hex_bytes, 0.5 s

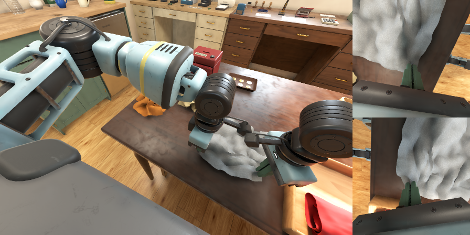R 241 381 121, -1 100 -1, 6 1 100, 2. L 78 381 199, -1 100 -1, -51 -1 -86, 2. Base. Head 25 50. Camera 423, 0 77 64, 100 0 0

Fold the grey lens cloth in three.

7689107799AE8CBA1DFBB8126246F76197F581BF32800800800800800
